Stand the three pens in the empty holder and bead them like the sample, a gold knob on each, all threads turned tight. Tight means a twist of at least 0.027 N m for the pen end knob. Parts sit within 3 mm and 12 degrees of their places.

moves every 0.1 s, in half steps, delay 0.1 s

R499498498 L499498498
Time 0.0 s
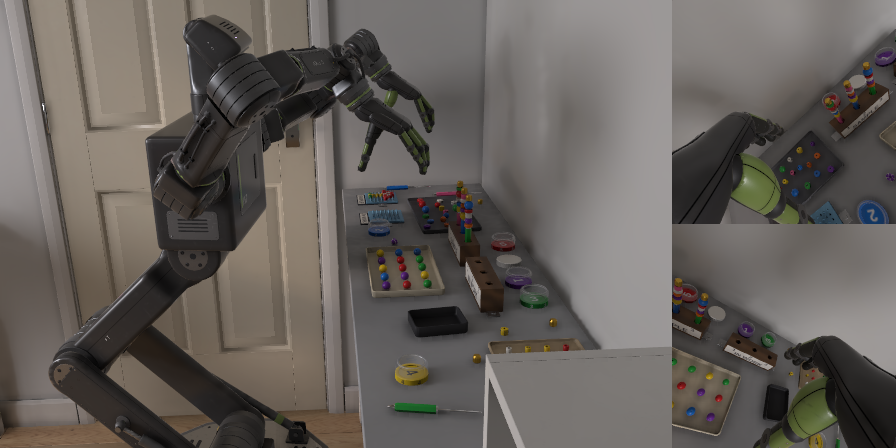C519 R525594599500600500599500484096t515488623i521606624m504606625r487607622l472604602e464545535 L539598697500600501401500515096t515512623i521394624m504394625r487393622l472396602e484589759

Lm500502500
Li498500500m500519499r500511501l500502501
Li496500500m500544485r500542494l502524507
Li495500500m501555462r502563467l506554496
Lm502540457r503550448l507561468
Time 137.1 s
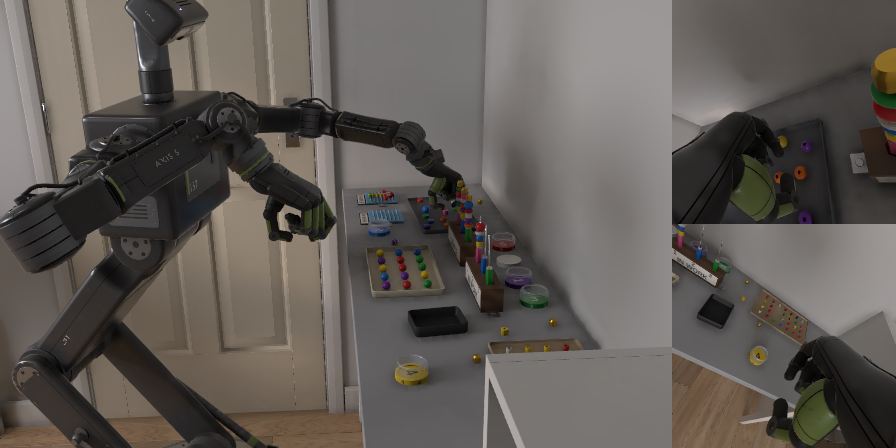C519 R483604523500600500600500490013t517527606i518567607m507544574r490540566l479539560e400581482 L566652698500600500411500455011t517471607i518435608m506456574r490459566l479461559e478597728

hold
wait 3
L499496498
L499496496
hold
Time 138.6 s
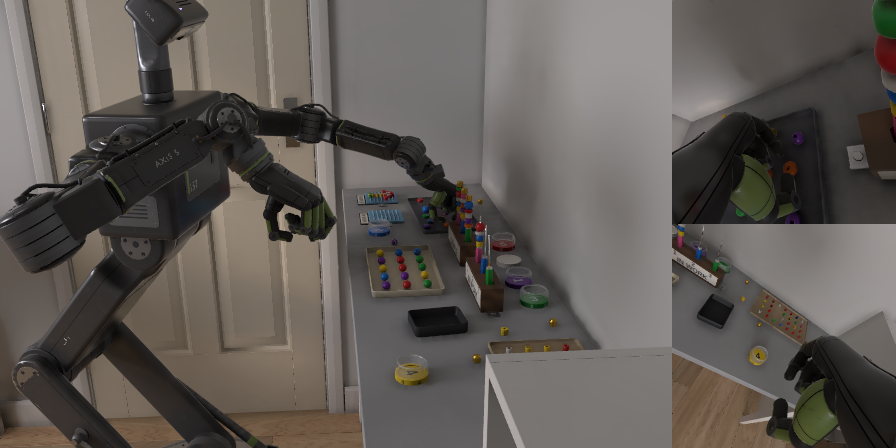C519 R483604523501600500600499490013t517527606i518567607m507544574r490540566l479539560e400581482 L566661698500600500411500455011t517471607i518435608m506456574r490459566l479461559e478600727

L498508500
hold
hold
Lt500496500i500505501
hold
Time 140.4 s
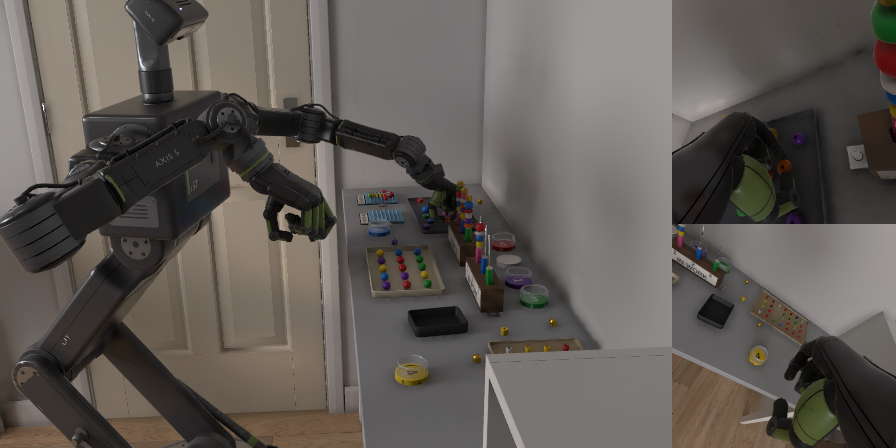C519 R483604523501600500600500490013t517527606i518567607m507544574r490540566l479539560e400581482 L566658698500600500411500455006t517469606i518440608m506456571r490460564l479461558e478599727

L500410475500508500500i500502500
L500406459500512500500e516472494
L501410447500514502500
L503412441500516502500t500499499
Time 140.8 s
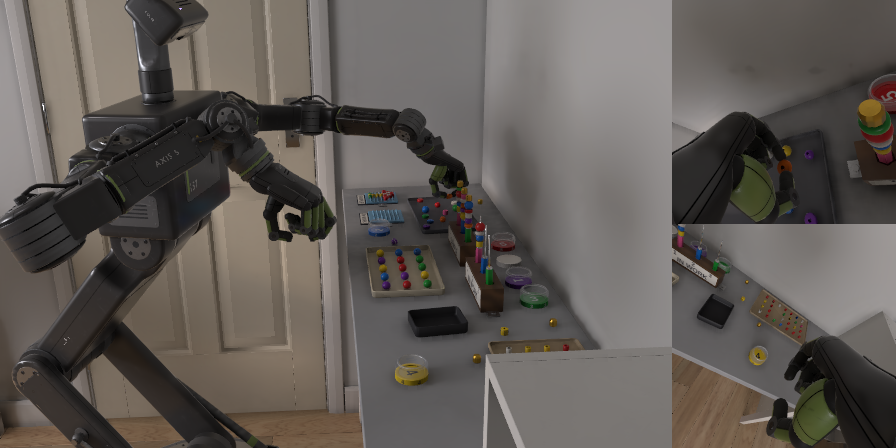C519 R483604523501600500600499490013t517527606i518567607m507544574r490540566l479539560e400581482 L566640693500600500408500460006t517469607i518440608m506456571r490460564l479461558e479594727

L501414438500516502500
L502416435500516502500
L502426428498516501500
L502446422498516500500
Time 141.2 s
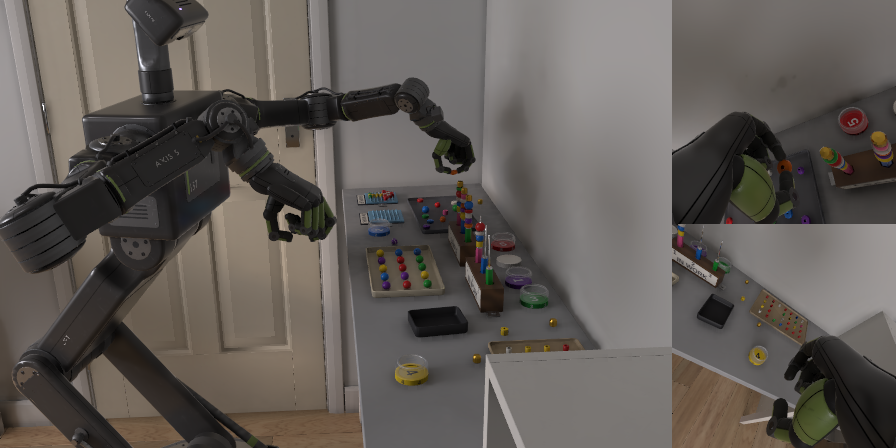C519 R483604523501600500600500490013t517527606i518567607m507544574r490540566l479539560e400581482 L567621679498600500404499472006t517469606i518440608m506456571r490460564l479461558e486590722

L503466418500514500500e536490458
L505484410500514500500e537492452
L504494404500516502500e536496447
L504500398500516502500
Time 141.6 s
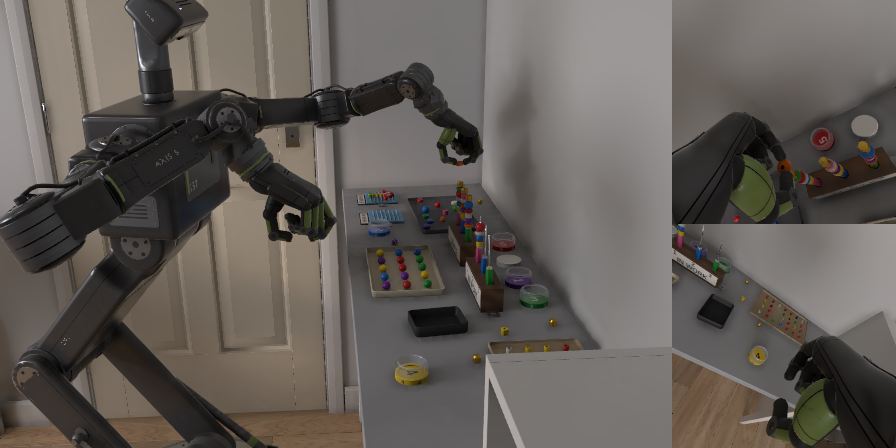C519 R483604523501600500600499490013t517527606i518567607m507544574r490540566l479539560e400581482 L567613661498600500401498483006t517469606i518440608m506456571r490460564l479461558e494588712

L504500398500514500500
L502504397498516500500
L502508397498516500500
L503510400500516500500
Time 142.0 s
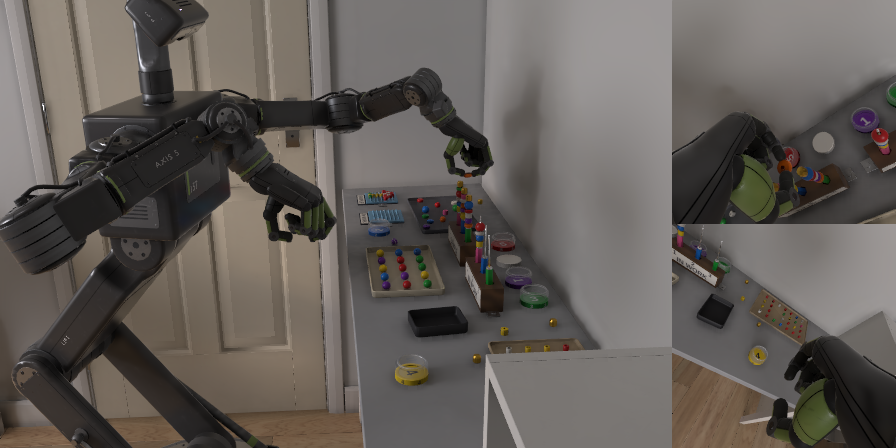C519 R483604522501600500600499490013t517527606i518567607m507544574r490540566l479539560e400581482 L568614638497600500400497495006t517469606i518440608m506456571r490460564l479461558e502588697

L504510398500516500500e521498425
L503510400500514500500e518496422
L503510400500514500500e515494417
L503512400500516502500e510496414
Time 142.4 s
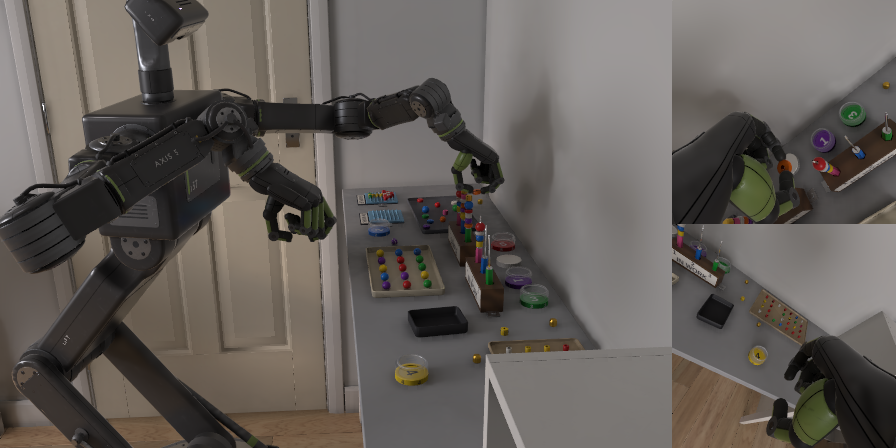C519 R483604522501600500600499490013t517527606i518567607m507544574r490540566l479539560e400581482 L569617615496600501400496507006t517469606i518440608m506456571r490460564l479461558e507588680

L505510402498516500500e505494415
L503510410498514500500
L502508422498512500500
L502506443498508500500
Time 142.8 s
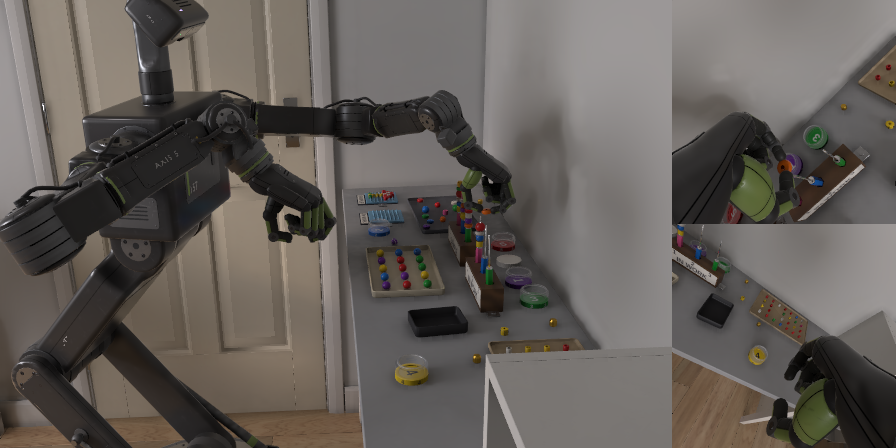C519 R483604522501600500600499490013t517527606i518567607m507544574r490540566l479539560e400581482 L570620593495600501402495519006t517469606i518440608m506456571r490460564l479461558e508587662

L501502465500506500500
L500500485
L498498500
hold
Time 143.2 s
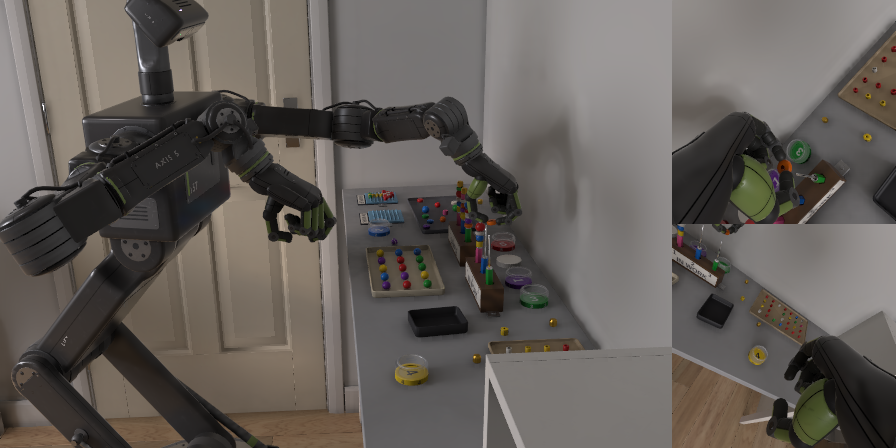C519 R483604522501600500600499490013t517527606i518567607m507544574r490540566l479539560e400581482 L570621583495600501403494524006t517469606i518440608m506456571r490460564l479461558e507586652

hold
hold
hold
L499498504
hold
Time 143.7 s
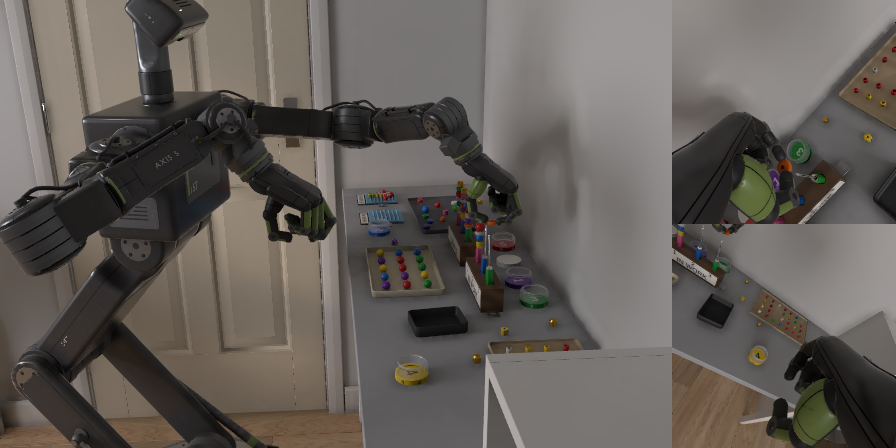C519 R483604522501600500600499490013t517527606i518567607m507544574r490540566l479539560e400581482 L570621583495600501403495523006t517469606i518440608m506456571r490460564l479461558e507586652

hold
L497498503
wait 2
L493506502505500503500
L487514501509500506500
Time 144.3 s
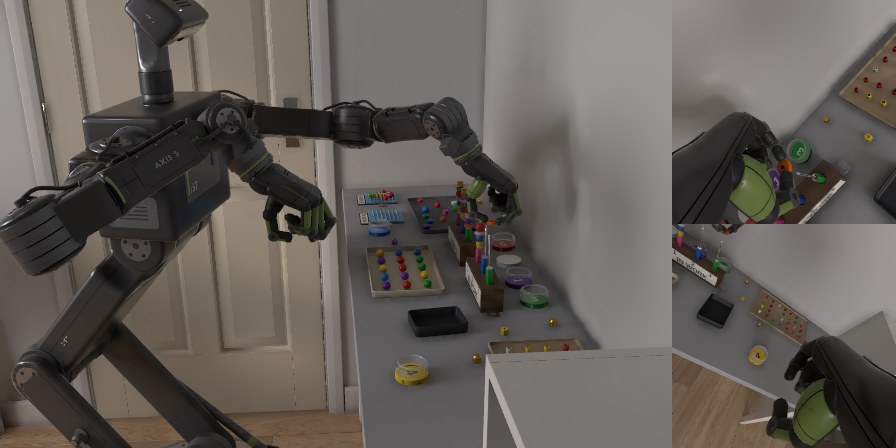C519 R483604522501600500600499490013t517527606i518567607m507544574r490540566l479539560e400581482 L570621584495600501403495523006t517469606i518440608m506456571r490460564l479461558e507586653

L490514499507500504500
L494514500
L497510503
L500508506
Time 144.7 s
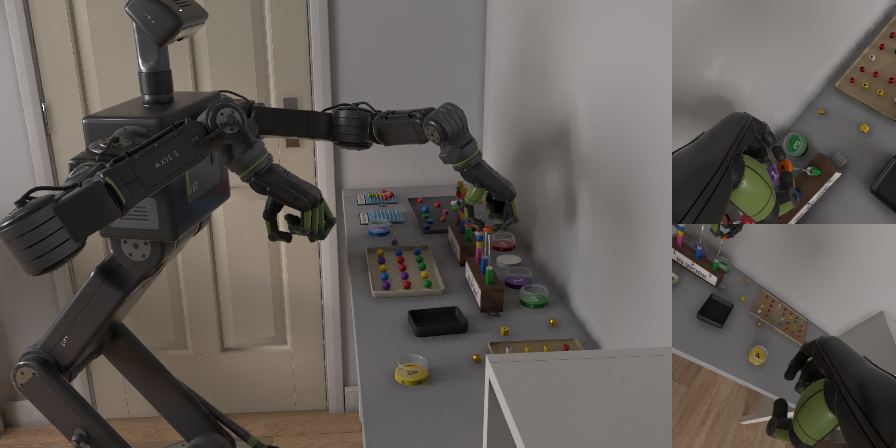C519 R483604522501600500600499490013t517527606i518567607m507544574r490540566l479539560e400581482 L568624583492599506403491523006t517469606i518440608m506456571r490460564l479461558e506587650

L503506505
L503506505
L500504502
L499506504
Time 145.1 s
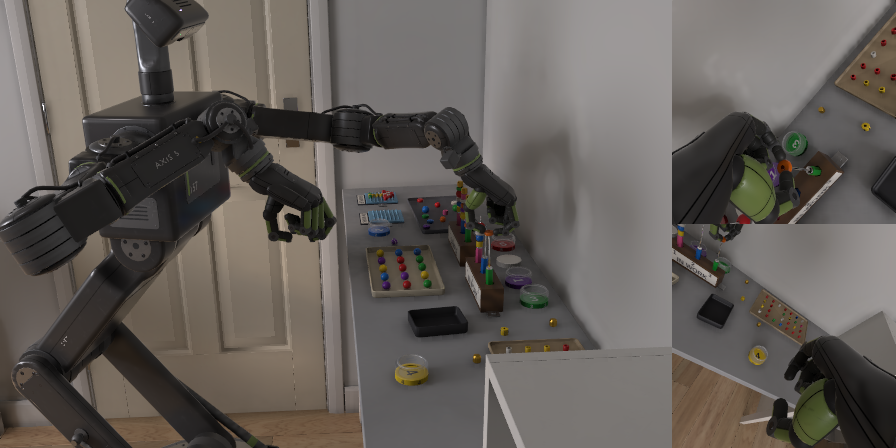C519 R483604522501600500600499490013t517527606i518567607m507544574r490540566l479539560e400581482 L569626584492599506403491523006t517469606i518440608m506456571r490460564l479461558e506588650

L499512504
L499520504
L498524501
L498520501
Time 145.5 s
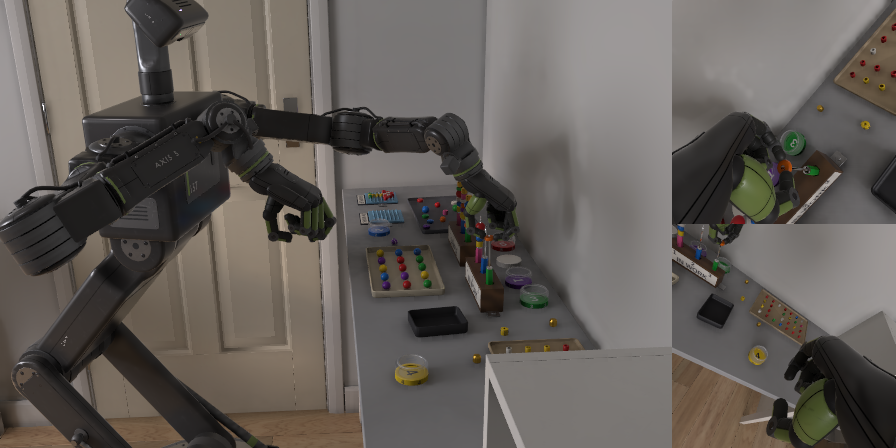C519 R483604522501600500600499490013t517527606i518567607m507544574r490540566l479539560e400581482 L569630584492599506403491523006t517469606i518440608m506456571r490460564l479461558e506590651

L498510501
hold
hold
hold
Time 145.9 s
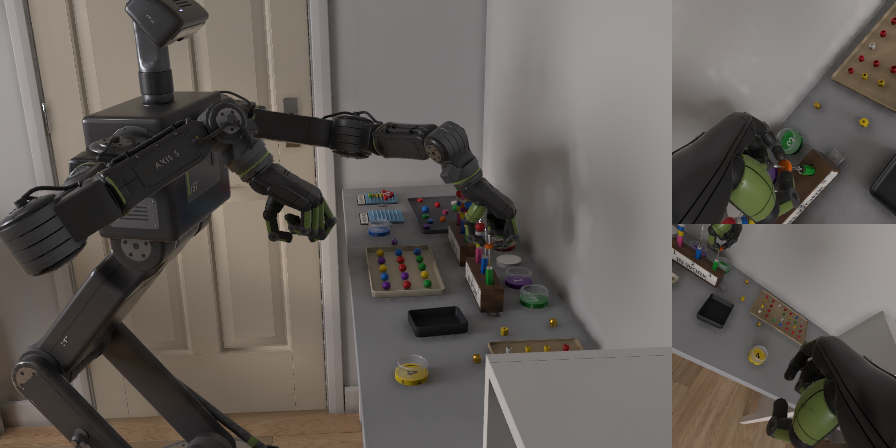C519 R483604522501600500600499490013t517527606i518567607m507544574r490540566l479539560e400581482 L569633584492599506403491523006t517468606i518440608m506456571r490460564l479461558e506592651

Li500501499
Li500501500
Lt500501500i500499500
Lt500504501i500497500
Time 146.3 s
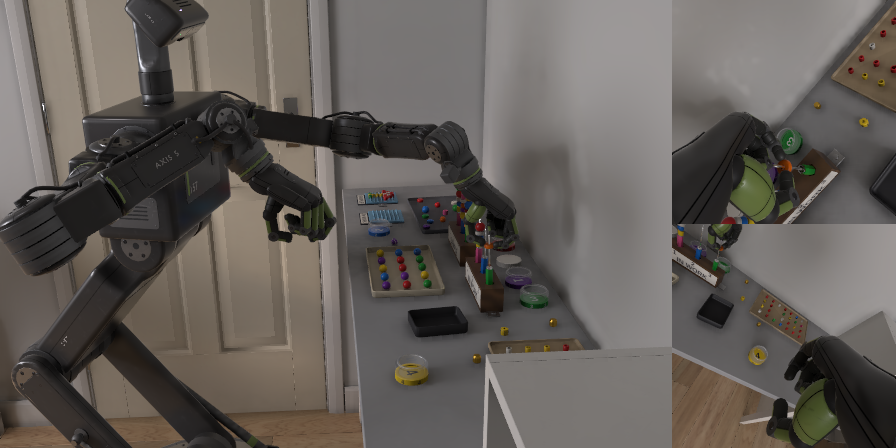C519 R483604522501600500600499490013t517527606i518567607m507544574r490540566l479539560e400581482 L569633584492599506403491523006t517468606i518440609m506456571r490460564l479461558e506592651

Li500496500
Lt500502500
Li499497500m500500501r500500501l500500501
Lm500500502r500500502
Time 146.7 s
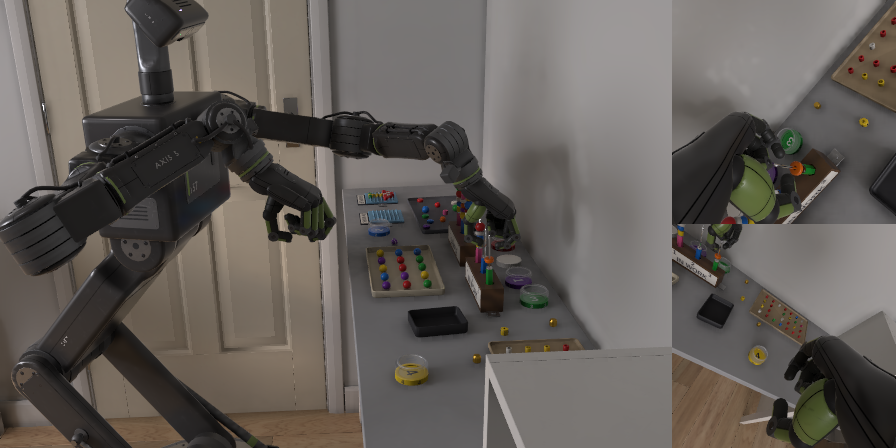C519 R483604522501600500600499490013t517527606i518567607m507544574r490540566l479539560e400581482 L569633584492599506403491523011t517472607i518436609m506456571r490460564l479461558e506592651

L500494502i500499499m500500502l500500501
L498478501m500500502
L497460503l501500501
L496440507
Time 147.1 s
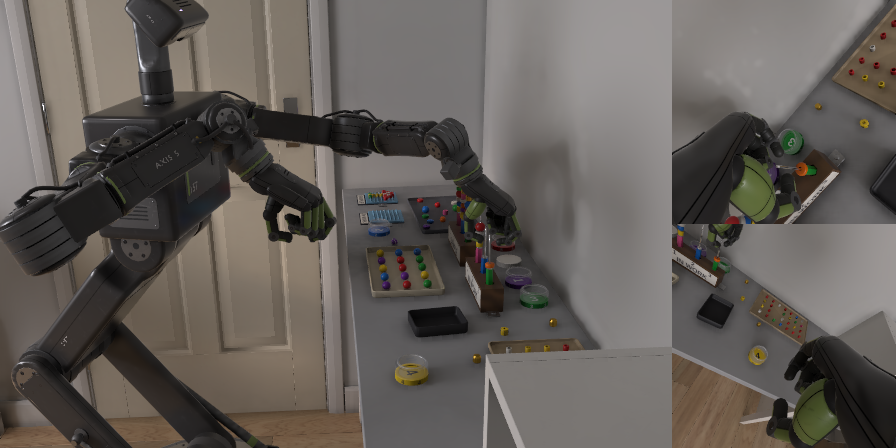C519 R483604522501600500600499490013t517527606i518567607m507544574r490540566l479539560e400581482 L569630584492599506403491523012t517472607i518435608m506456574r490460566l478461559e506591651

L497434518t500499500i500501500
L498448541t500496499i500503499m500500499r500500499l500500499e508472533
L500468566498500500500t500499500i500501500m499500500r500500501l500501500
L503484592t500497499i500503499m500500499r500500499l500500499
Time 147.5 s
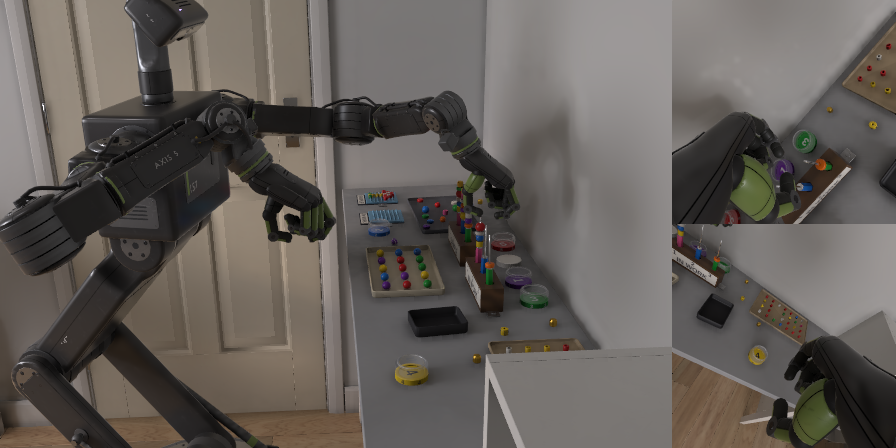C519 R483604522501600500600499490013t517527606i518567607m507544574r490540566l479539560e400581482 L569618590493600506403491523009t517470606i518436607m506457574r490460565l479461559e507585655

L504498604498500500500t500501500i500500501m500500501r500500501l500500501
L503498608
L503498610499500498500
L503498610
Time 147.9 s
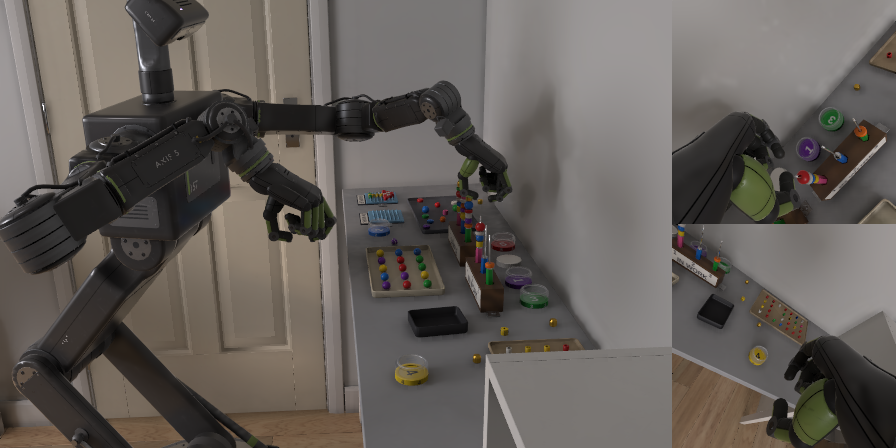C519 R483604523501600500600499490013t517527606i518567607m507544574r490540566l479539560e400581482 L570617612494600505403493523009t517470606i518436608m506457574r490460566l479461560e508588675

L502500612e478502587
L504498613498500500500
L505496611499500498500
L505498611
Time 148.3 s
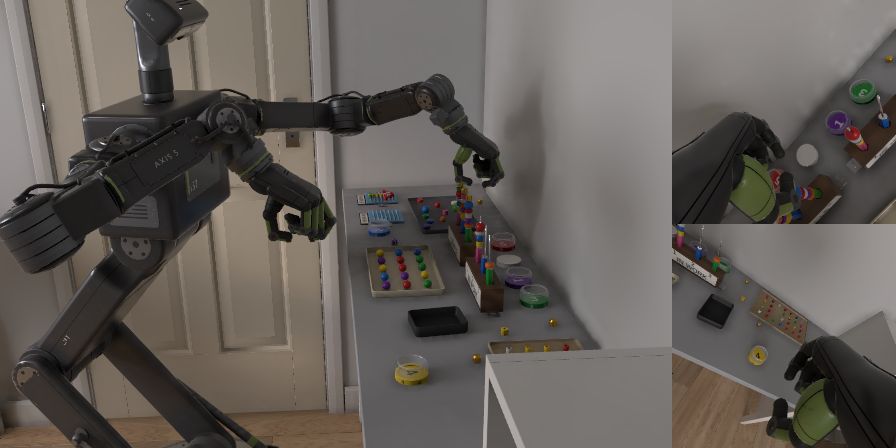C519 R483604522501600500600499490013t517527606i518567607m507544574r490540566l479539560e400581482 L572618637495600504403494523009t517470606i518436608m506457574r490460566l479461560e503589695

L505498611499500498500
L503500608
L503500608499500498500
L504510606
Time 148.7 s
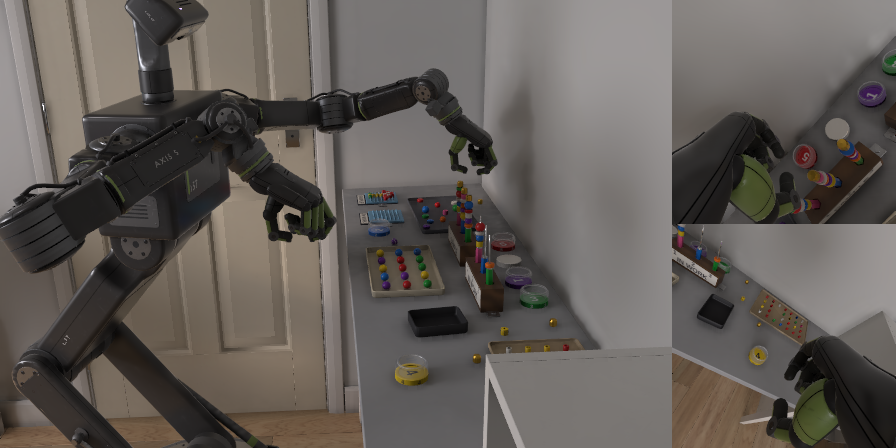C519 R483604523501600500600499490013t517527606i518567607m507544574r490540566l479539560e400581482 L573618661497600503403496523009t517470606i518436608m506457574r490460566l479461560e495590710

L504524606499500498500e460500550
L502546596499500498500
L501562583499500498500
L501580568499500498500
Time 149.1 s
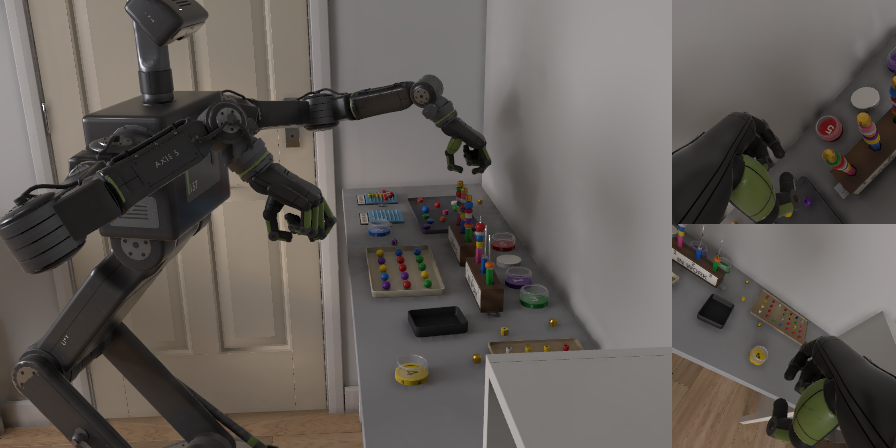C519 R483604523501600500600499490013t517527606i518567607m507544574r490540566l479539560e400581482 L575626683498600502403498524009t517470606i518436608m506457574r490460566l479461560e487591721

L501588552499500498500
L501588537499498498500
L499578527
L497558520500500498500
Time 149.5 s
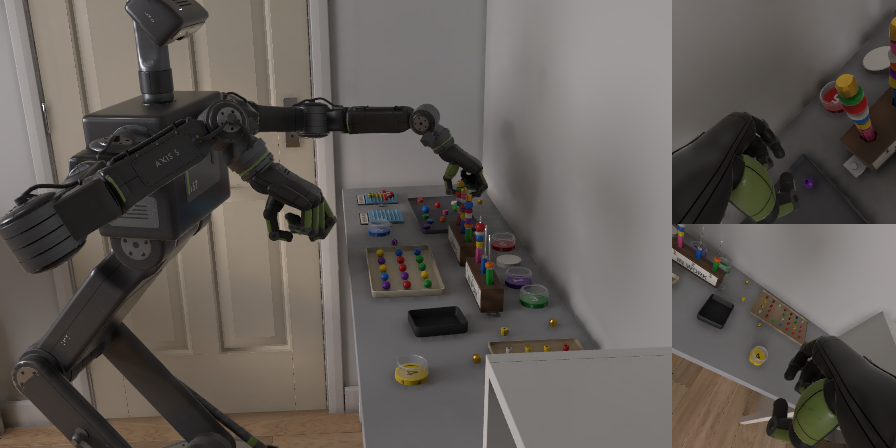C519 R483604523501600500600499490013t517527606i518567607m507544574r490540566l479539560e400581482 L576645693499600500403499523009t517470606i518436608m506457574r490460566l479461560e481597725

L497534512
L499514506
hold
hold
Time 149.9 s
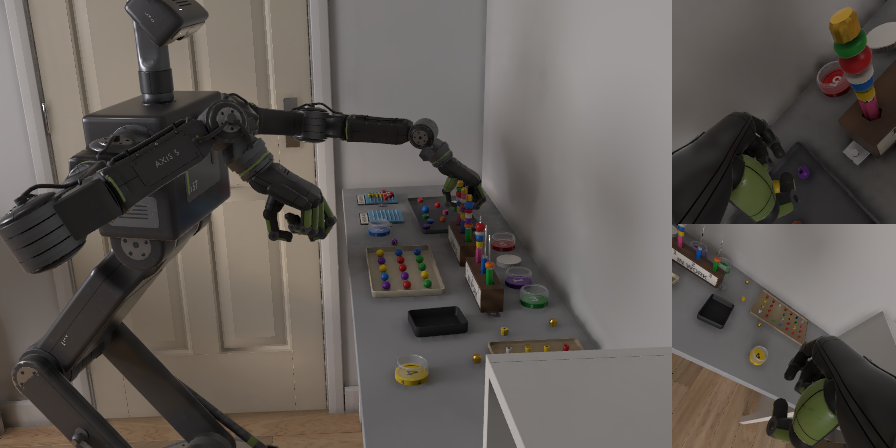C519 R483604523501600500600499490013t517527606i518567607m507544574r490540566l479539560e400581482 L576652696500600500403500523009t517470606i518436608m506457574r490460566l479461560e480600725

hold
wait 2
L497496495
hold
hold
